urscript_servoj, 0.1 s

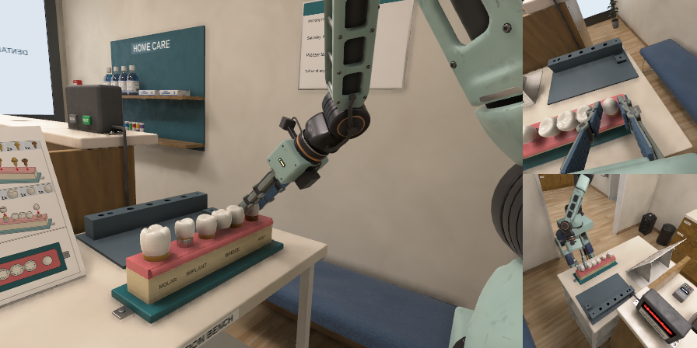R joints -13 26 -63 132 107 42 61, 479 -271 113, 69 -15 -71, -21 -98 0, 36. Torso joints 347. Camera 130 314 315, 49 -85 -20, -86 -50 4
servoj([-0.2298, 0.4622, -1.0927, 2.3054, 1.8613, 0.7407, 1.0649])
rq_move(189)
set_torso([0.347])

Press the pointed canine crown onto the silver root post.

servoj([-0.2658, 0.4087, -1.1257, 2.2976, 1.7897, 0.7032, 1.1198])
